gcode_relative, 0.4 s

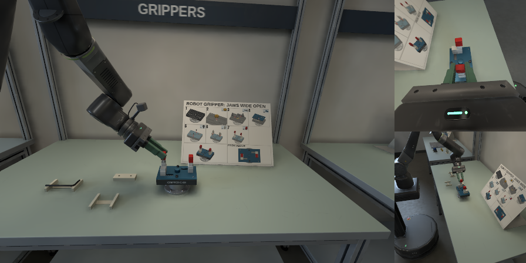R 541 -164 134, 5 -77 -63, -100 -6 0, 21. Base. Camera -1 -278 396, 95 0 -32, 1 -100 4

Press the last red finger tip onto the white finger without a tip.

G91 G1 X-0.6 Y-0.4 Z-9.6 A0.0 B0.0 C0.0 S0.4
